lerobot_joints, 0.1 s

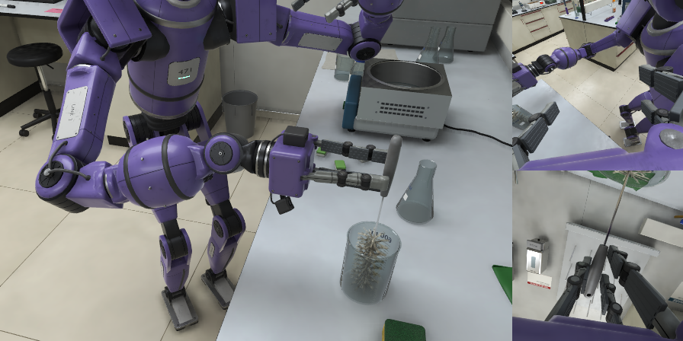R joints 72 45 -33 104 -152 23 -153, 750 51 1108, 73 68 1, -68 73 -7, 23. L joints 39 73 47 123 -34 94 -17, 327 215 1249, -3 -87 -49, -99 -2 10, 128. Torso joints 400. Camera 1119 -385 1501, -70 41 -58, 51 86 0
{"right_j1.pos": 72.2, "right_j2.pos": 45.3, "right_j3.pos": -32.6, "right_j4.pos": 103.6, "right_j5.pos": -151.8, "right_j6.pos": 23.3, "right_j7.pos": -153.0, "right_grip.pos": 18, "left_j1.pos": 39.5, "left_j2.pos": 73.2, "left_j3.pos": 47.4, "left_j4.pos": 122.9, "left_j5.pos": -33.9, "left_j6.pos": 94.5, "left_j7.pos": -16.6, "left_grip.pos": 100, "t1.pos": 400.1}

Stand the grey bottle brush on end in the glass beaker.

{"right_j1.pos": 72.2, "right_j2.pos": 45.3, "right_j3.pos": -32.6, "right_j4.pos": 103.6, "right_j5.pos": -151.8, "right_j6.pos": 23.3, "right_j7.pos": -153.0, "right_grip.pos": 34, "left_j1.pos": 39.5, "left_j2.pos": 73.2, "left_j3.pos": 47.4, "left_j4.pos": 122.9, "left_j5.pos": -33.9, "left_j6.pos": 94.5, "left_j7.pos": -16.6, "left_grip.pos": 100, "t1.pos": 400.2}
